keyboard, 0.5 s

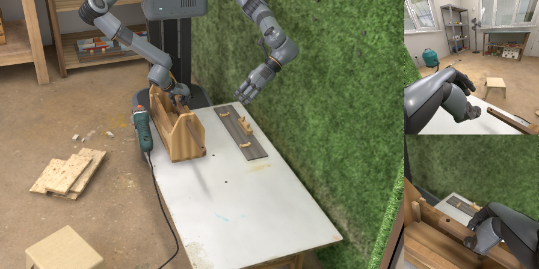R -83 1198 1871, -6 98 20, 94 -2 35, 13, tips 17 28 123, 25 59 124, 6 58 123, -14 43 56. L 153 954 1561, -54 83 17, 38 6 92, 36, tips 17 -20 124, 26 -73 125, 6 -73 125, -15 -74 121. Base. Camera 1711, 1 59 81, 100 -1 0

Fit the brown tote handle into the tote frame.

R> a5 w13 q1 l1 x13
